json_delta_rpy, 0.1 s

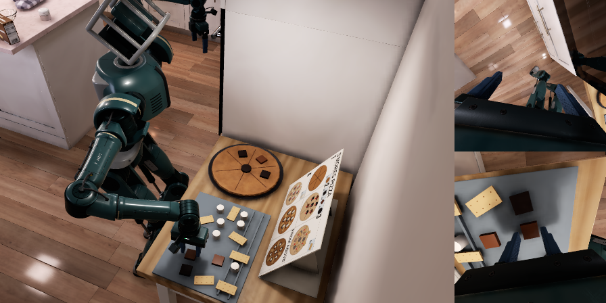R 314 -499 36, -1 0 -100, -98 18 0, 42. L 221 444 264, 1 0 -100, 52 -85 0, 110. Base. Camera 459 -1181 1176, -4 71 -70, 100 8 3

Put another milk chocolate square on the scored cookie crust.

{"right": {"position": {"x": 0.2, "y": 0.0, "z": -2.7}, "rotation": {"roll": -0.2, "pitch": -0.1, "yaw": -0.3}, "grip": 0.35}}
